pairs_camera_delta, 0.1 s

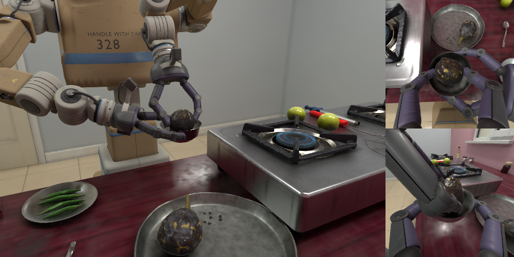R -34 -1 617, 96 21 16, 8 34 -94, 79, tips 0 -50 146, 0 46 147. L -28 -23 615, 24 95 -21, -91 14 -39, 51, tips 0 34 146, 0 -33 146. Camera 344, -1 -94 -34

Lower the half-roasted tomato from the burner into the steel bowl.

R: position x=+0 y=+0 z=+0 grip=-15 thumb thumb_x=+0 thumb_y=+19 thumb_z=-2 index index_x=+0 index_y=-28 index_z=-4 | L: position x=+0 y=+0 z=+0 grip=-14 thumb thumb_x=+0 thumb_y=-3 thumb_z=-1 index index_x=+0 index_y=+4 index_z=-1
